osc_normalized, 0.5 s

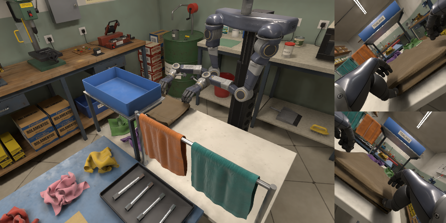R 466 -288 74, 49 23 -84, 76 35 54, 44, tips 15 17 124, 21 76 125, 4 77 125, -12 77 121, -28 79 109. L 408 -96 72, 53 9 -84, -83 -14 -54, 48, tips 15 -14 124, 21 -77 125, 4 -76 125, -12 -77 122, -28 -78 109. Base. Camera 1141 846 845, -42 -69 -58, -84 55 -5

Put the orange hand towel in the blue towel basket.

[0.043, 0.085, 0.355, -0.051, 0.121, -0.002, 0.09, 0.000, 0.000, 0.000, 0.000, 0.000, 0.000, 0.000, 0.000, 0.000, 0.000, 0.000, 0.000, 0.000, 0.000, 0.000, 0.031, 0.136, 0.351, -0.018, 0.131, -0.002, 0.07, 0.000, 0.000, 0.000, 0.000, 0.000, 0.000, 0.000, 0.000, 0.000, 0.000, 0.000, 0.000, 0.000, 0.000, 0.000, 0.000, 0.000, 0.000]
